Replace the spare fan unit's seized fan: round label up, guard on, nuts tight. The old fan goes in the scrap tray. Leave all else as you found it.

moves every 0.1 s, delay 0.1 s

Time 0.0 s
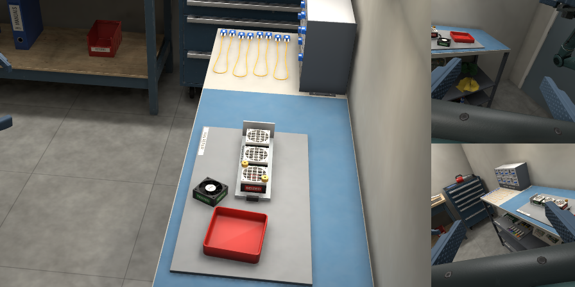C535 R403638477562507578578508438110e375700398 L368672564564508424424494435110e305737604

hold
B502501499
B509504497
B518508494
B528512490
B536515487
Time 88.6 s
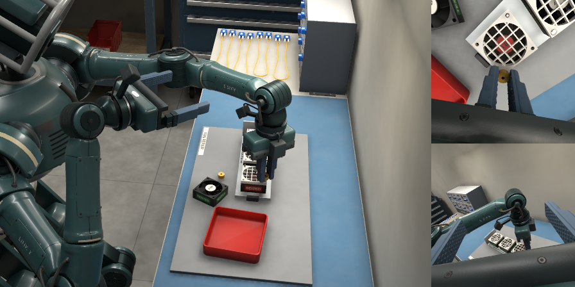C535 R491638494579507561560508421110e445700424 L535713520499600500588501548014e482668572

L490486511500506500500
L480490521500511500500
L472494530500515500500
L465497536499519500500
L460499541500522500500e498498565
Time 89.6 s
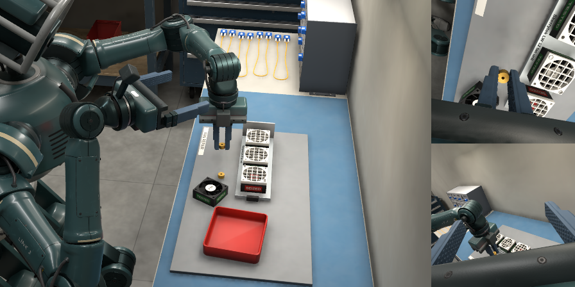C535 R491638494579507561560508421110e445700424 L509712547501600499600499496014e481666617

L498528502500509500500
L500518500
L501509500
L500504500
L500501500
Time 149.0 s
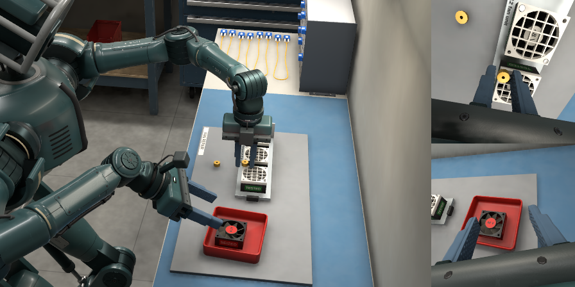C535 R506695472581557511514500401068e416661407 L523714534500600500600500499021e485665598

L500500500500486500500
L500500500500495500500
hold
hold
L500499499500503500478
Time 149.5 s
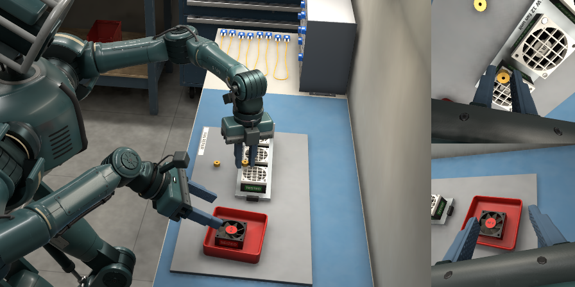C535 R506695472581557511514500401068e416661407 L523714534500600500597500525021e485665598

L500499499500509500500
L500500500500527500500
L500500500500545500500
L500500500500554500500
L500500500500556500500
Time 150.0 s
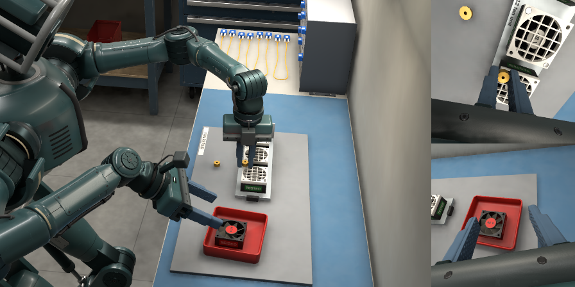C535 R506695472581557511514500401068e416661407 L523714534500600500599500490014e485665598

L500500500500556500500
L500500500500556500500
L500500500500556500500
L500500500500556500500
L500500500500557500500
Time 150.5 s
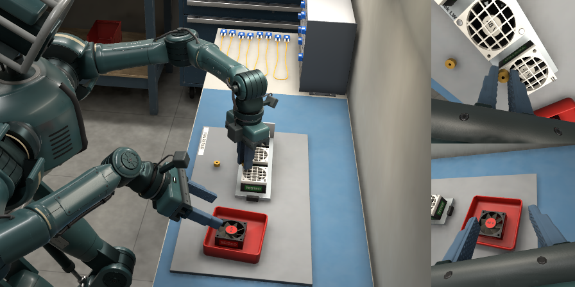C535 R506695472581557511514500401068e416661407 L523714534500600500545500411014e485667598

L500500500500556500500
L500500500500556500500
L500500500500556500500
L500500499500556500500
L500500499500556500500
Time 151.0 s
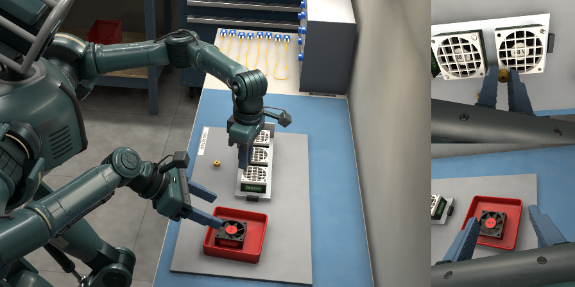C535 R506695472581557511514500401068e416661407 L523714534500600500448500414014e485668598

L500500499500556500500
L500500499500557500500
L500500499500556500500
L500500499500557500500
L500500499500556500500
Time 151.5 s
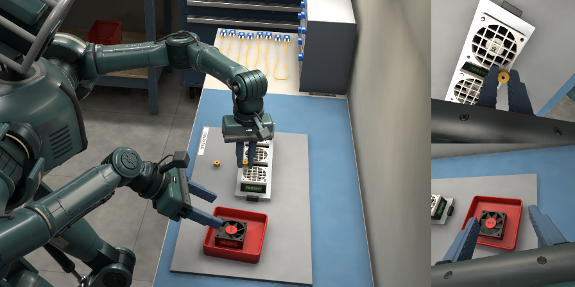C535 R506695472581557511514500401068e416661407 L523714534500600501400500498014e485669598

L500500499500556500500
L499500499500557500500
L499500499499557500500
L499500499499556500500
L499500499500553500500
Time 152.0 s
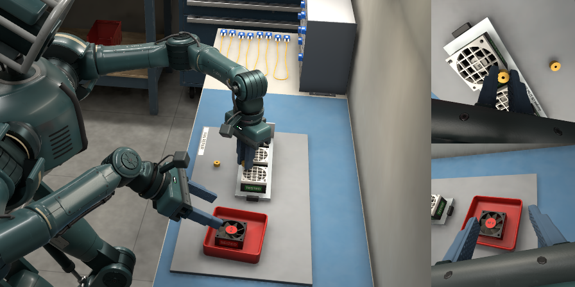C535 R506695472581557511514500401068e416661407 L523714534500600501445499584014e485670598

L499500499500541500500
L499500499500529500500
L499500500500520500500
L499500500500518500500
L499500500500519500500
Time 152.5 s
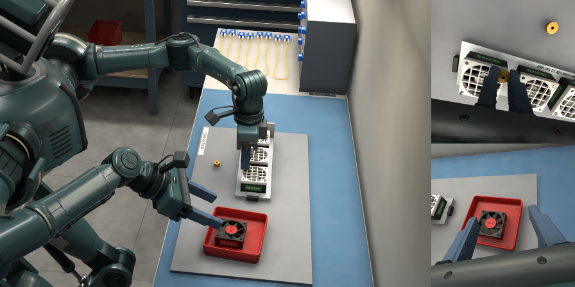C535 R506695472581557511514500401068e416661407 L523714534500600500509500600014e485670598

L499500500500519500500
L499500500500519500500
L499500500500518500500
L499500500500518500500
L499500500500519500500
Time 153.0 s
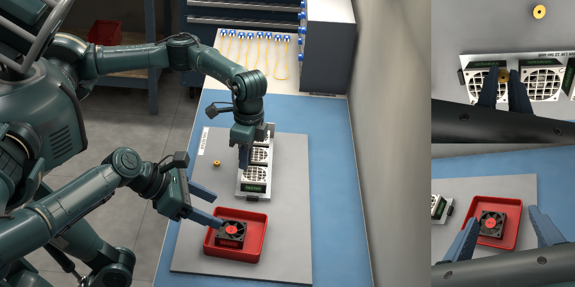C535 R506695472581557511514500401068e416661407 L523714534500600500541500591014e485670598

L499500500500519500500
L499500500500518500500
L499500500500519500500
L499500500500519500500
L499500500500512500500
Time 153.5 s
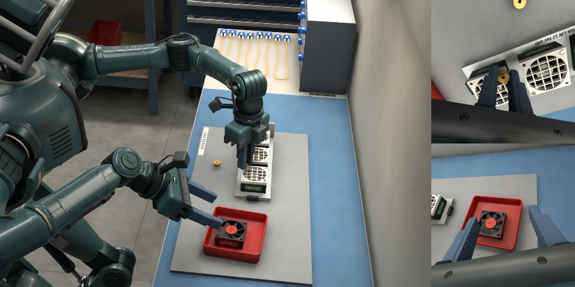C535 R506695472581557511514500401068e416661407 L523714534500600500569500572014e485671598

hold
hold
L499500500500495500510
L499500500500486500507
L500500500500469500500
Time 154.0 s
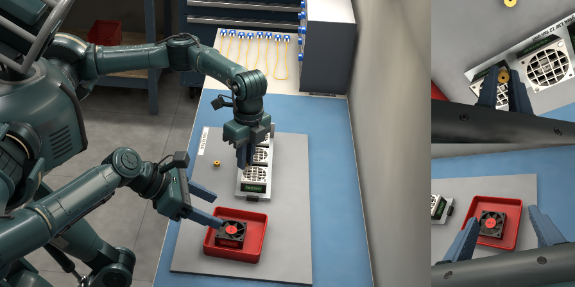C535 R506695472581557511514500401068e416661407 L523714534500600500575500566017e485671598

L501500500500454500500
L500500500500446500500
L500500500500444500500
L500500500500444500500
L500500500500444500500
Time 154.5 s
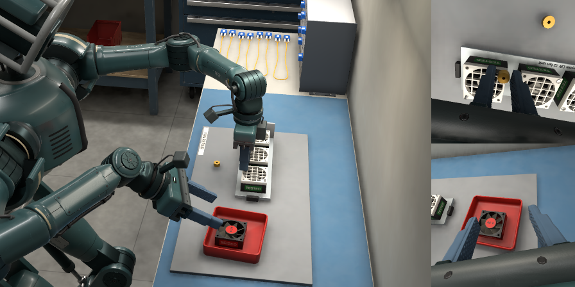C535 R506695472581557511514500401068e416661407 L523714534500600500508500600021e485670598

L500500500500444500500
L500500500500444500500
L500500500500444500500
L500500500500445500500
L500500500499444500500e500496501
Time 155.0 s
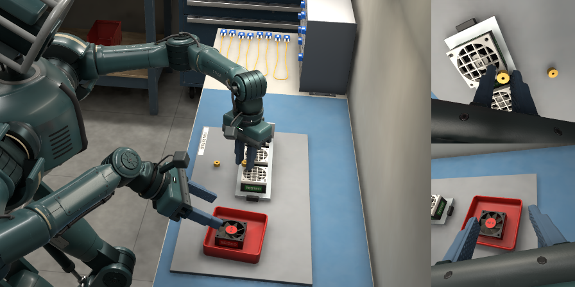C535 R506695472581557511514500401068e416661407 L523714534500600501420500561021e485670598

L500500500499444500500
L500499501500444500500
L500500500500445500500
L500500500500445500500
L500500500500444500500
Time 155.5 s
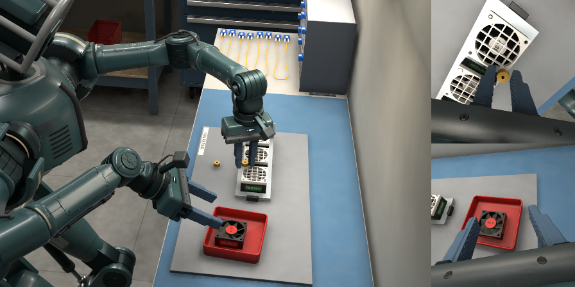C535 R506695472581557511514500401068e416660407 L523714534500600500406500466021e485668598

L500500500500444500500
L500500500500445500500
L500500500500444500500
L500500500500445500500
L500500500500444500500
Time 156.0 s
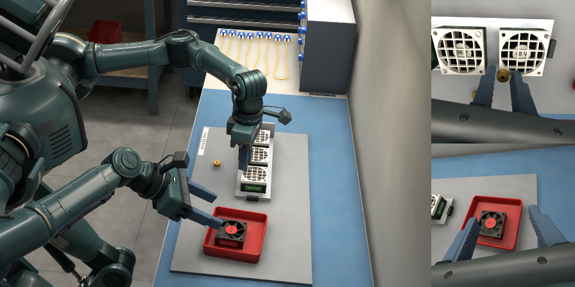C535 R506695472581557511514500401068e416660407 L523714534500600500477500403021e485668598

L500500500500444500500
L500500500500444500500
L500500500500445500500
L500500500500444500500
L500500500500445500500
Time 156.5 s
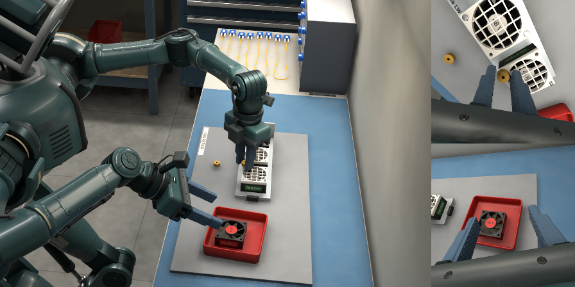C535 R506695472581557511514500401068e416660407 L523714534500600500570500429021e485667598

L500500500500444500500e499494500
L500500500500446500500
L500499500499458500500
L500500500500472500500
L500500500500486500500
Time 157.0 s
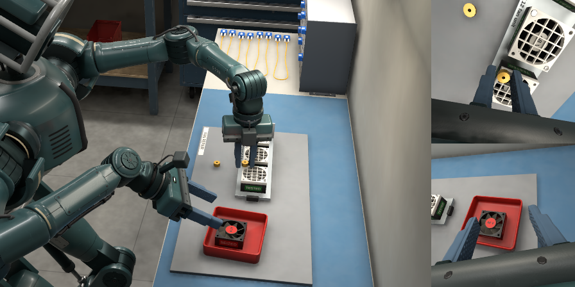C535 R506695472581557511514500401068e416660407 L523714534500600500599500512021e485665598

hold
hold
hold
L500500500500503500478
L500500500500509500500
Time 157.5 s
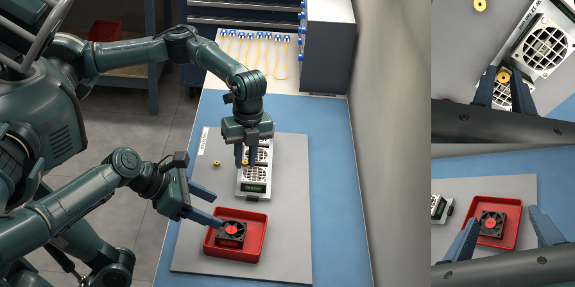C535 R506695472581557511514500401068e416660407 L523714534500600500597500525021e485665598

L500500500500527500500
L500500500500545500500
L500500500500554500500
L500500500500555500500
L500500500500556500500
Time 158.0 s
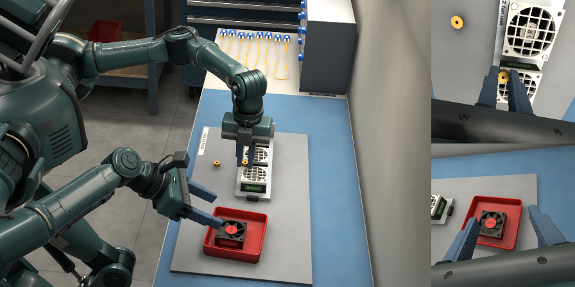C535 R506695472581557511514500401068e416660407 L523714534500600500595500470014e485666598

L500500500501556500500
L500500500501557500500
L500500500500556500500
L500500500500556500500
L500500500500556500500
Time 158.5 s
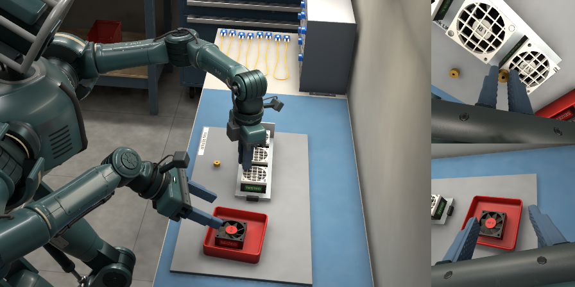C535 R506695472581557511514500401068e416660407 L523714534500600500525500403014e485667598

L500500500500557500500
L500500500500556500500
L500500500500556500500
L500500500500556500500
L500500500500557500500
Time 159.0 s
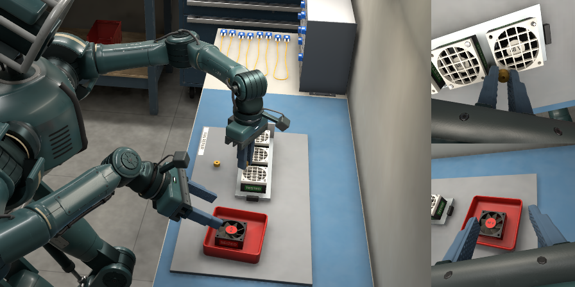C535 R506695472581557511514500401068e416660407 L523714534500600500432500426014e485668598

L500500499500557500500
L500500499500556500500
L500500499500556500500
L500500499500556500500
L500500499500556500500
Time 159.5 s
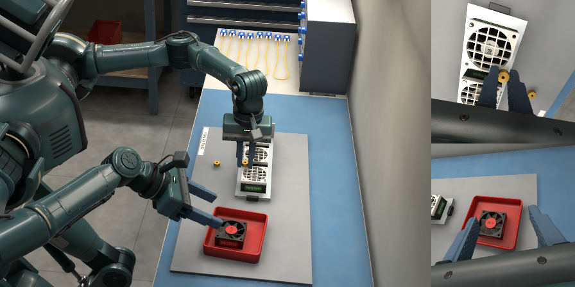C535 R506695472581557511514500401068e416660407 L523714534500600500402500518014e485669598

L500500499500557500500
L500500500500554500500
L500500500500541500500
L500500500500527500500
L500500499500520500500
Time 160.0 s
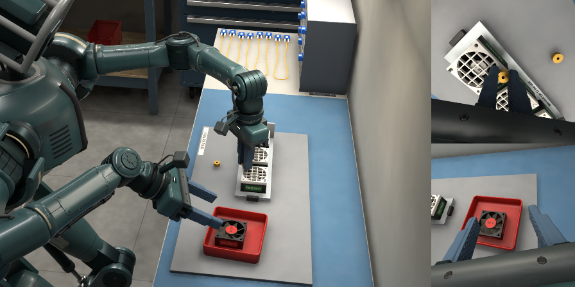C535 R506695472581557511514500401068e416660407 L523714534500600500456500590014e485670598

L500500499500519500500
L500500499500519500500
L500500500500521500500
L500500500500533500500
L500500500500544500500
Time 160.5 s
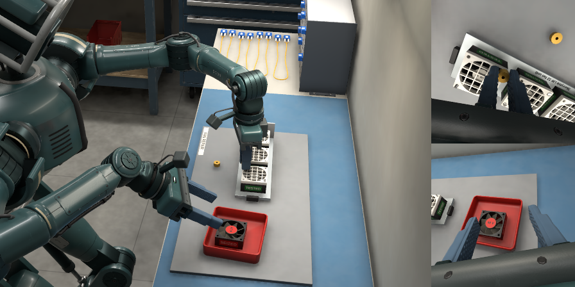C535 R506695472581557511514500401068e416660407 L523714534500600500491500600014e485670598

L500500500500540500500
L500500500500527500500
L500500500500520500500
L500500500500518500500
L500500500500518500500
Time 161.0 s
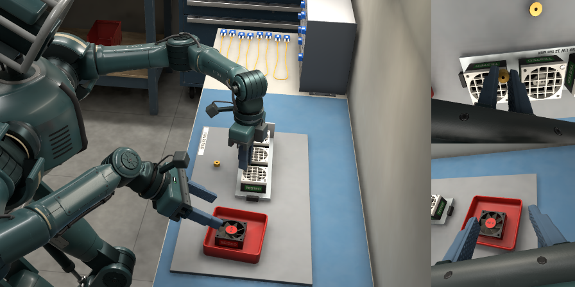C535 R506695472581557511514500401068e416660407 L523714534500600500548500588014e485670598

L500500500500519500500
L500500500500520500500
L500500500500519500500
L500500500500512500500
hold
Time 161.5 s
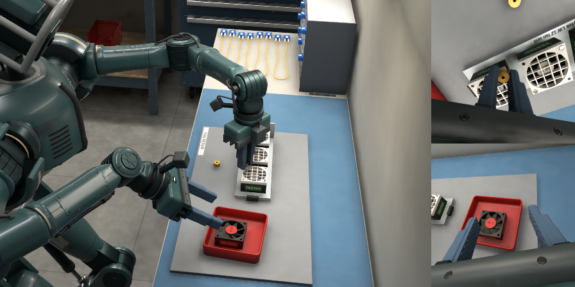C535 R506695472581557511514500401068e416660407 L523714534500600500574500567014e485670598

hold
L500500500500495500510
L500500500500486500508
L500500500500469500500
L500500500500454500500
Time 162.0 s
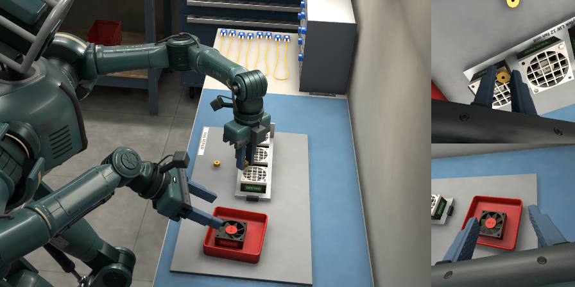C535 R506695472581557511514500401068e416660407 L523714534500600500571500570023e485670598

L500500500500446500500
L500500500500444500500
L500500500500444500500
L500500500500445500500
L500500500500444500500
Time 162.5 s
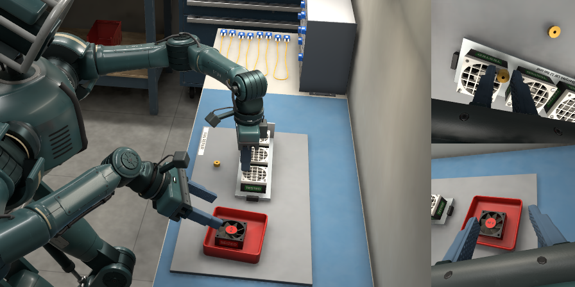C535 R506695472581557511514500401068e416660407 L523714534500600500488500599022e485670598

L500500500500445500500
L500500500500445500500
L500500500500444500500
L500500500500443499500
L500500500500444499500
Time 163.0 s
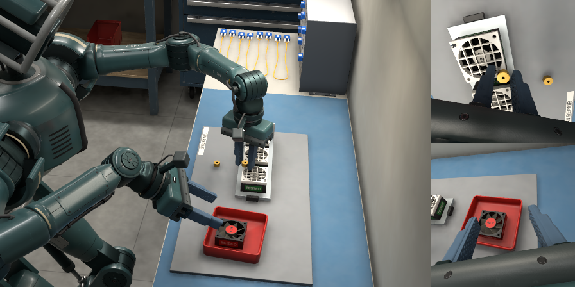C535 R506695472581557511514500401068e416660407 L523714534500600501410500544022e485670598

L500500500500444500500
L500500500499445500500e499495502
L500500500500445500500
L500499500500444500500
L500500500500444500500
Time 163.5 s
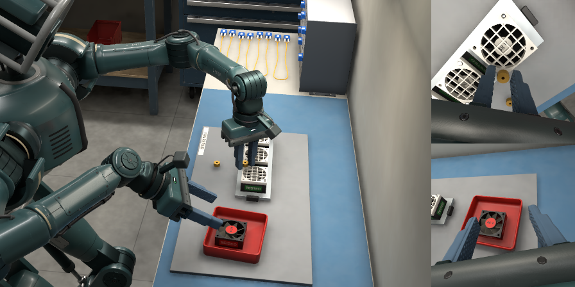C535 R506695472581557511514500401068e416661407 L523714534500600500414500448022e485668598

L500500500500444500500
L500500500500445500500
L500500500500445500500
L500500500500444500500
L500500500500443500500
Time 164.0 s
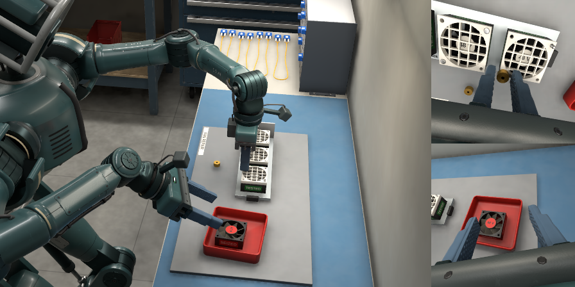C535 R506695472581557511514500401068e416661407 L523714534500600501496501400022e485667598

L500500500500444500500
L500500500500445500500
L500500500500444500500
L500500500500444500500
L500500500500445500500
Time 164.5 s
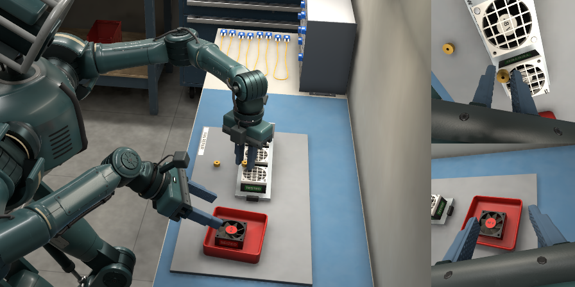C535 R506695472581557511514500401068e416661407 L523714534499600500583501444022e485666598

L500500500500447500500
L500500500500458500500
L500500500500471500500
L500500500500486500500
hold
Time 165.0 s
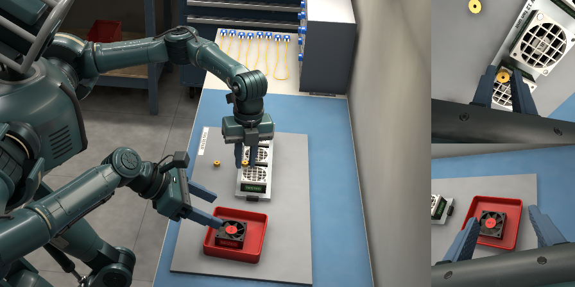C535 R506695472581557511514500401068e416661407 L523714534500600500598500521022e485665598

hold
L500499500500503500478
L499499500500509500500
L499500500500527500500
L499500500500544500500
